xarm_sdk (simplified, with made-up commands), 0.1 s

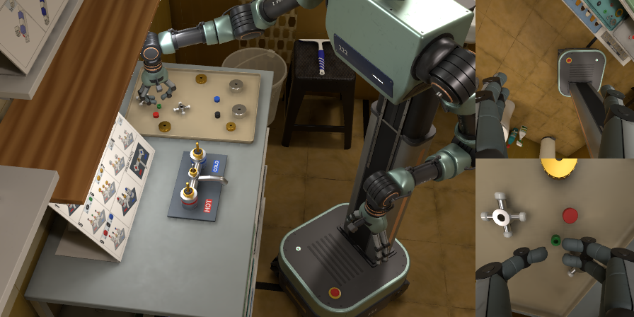R 470 -575 887, 0 0 -100, 98 -21 0, 17, tips 0 -18 129, 12 17 131, -12 17 131. L 243 248 896, -1 -2 -100, -7 -100 2, 126, tips 0 75 145, 12 -74 147, -12 -74 147. Base. Camera 996 778 2244, -34 -55 -76, -84 54 -1
right.set_servo_cartesian([469.7, -575.1, 886.7, -179.8, -0.2, 78.0])
right.set_gripper_position(117)
right.move_thumb(0.0, -17.7, 129.4)
right.move_index(11.5, 16.8, 130.8)
right.move_middle(-11.5, 16.7, 130.9)
left.set_servo_cartesian([243.1, 248.3, 896.4, 179.0, 0.4, -3.7])
left.set_gripper_position(850)
left.move_thumb(0.0, 75.1, 145.4)
left.move_index(11.5, -74.1, 146.5)
left.move_middle(-11.5, -74.1, 146.5)
base.move(0.0, 0.0, 0.0)

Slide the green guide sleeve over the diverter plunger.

right.set_servo_cartesian([470.2, -574.4, 876.2, -179.8, -0.2, 78.0])
right.set_gripper_position(116)
right.move_thumb(0.0, -17.9, 129.5)
right.move_index(11.5, 16.7, 130.9)
right.move_middle(-11.5, 16.6, 131.0)
left.set_servo_cartesian([243.1, 248.4, 896.4, 178.9, 0.4, -3.8])
base.move(-0.1, -0.1, 0.0)
